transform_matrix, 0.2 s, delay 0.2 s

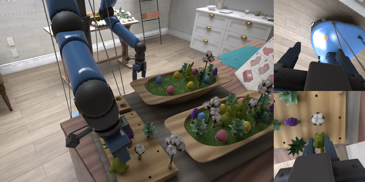R 606 -453 899, 9 24 -97, 92 -39 -1, 27. L 198 220 682, 0 0 -100, 0 -100 0, 94. Base. Camera 826 -700 1339, -47 68 -57, 81 59 2
right matrix: 0.377 0.922 0.091 0.606 0.891 -0.388 0.235 -0.453 0.252 -0.007 -0.968 0.899; gripper: 0.027
left matrix: 1.000 0.000 -0.001 0.198 0.000 -1.000 0.000 0.220 -0.001 0.000 -1.000 0.682; gripper: 0.094
base: 0.000 0.000 0.000

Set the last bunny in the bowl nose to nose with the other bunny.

right matrix: 0.375 0.922 0.099 0.606 0.891 -0.388 0.237 -0.453 0.257 0.000 -0.966 0.920; gripper: 0.025
